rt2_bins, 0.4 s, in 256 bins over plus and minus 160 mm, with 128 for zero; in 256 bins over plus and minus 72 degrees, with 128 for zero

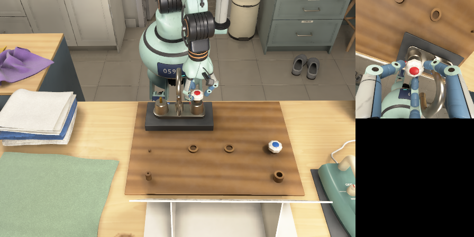R 409 95 1002, -2 0 -100, -13 -99 1, 45, tips 0 -31 146, 25 15 145, -27 16 146. Base. Camera 1221 68 1738, -68 -3 -73, -2 100 -3

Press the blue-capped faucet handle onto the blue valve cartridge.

0 147 158 161 128 128 148 138 128 124 128 132 130 128 126 129 129 128 128 128
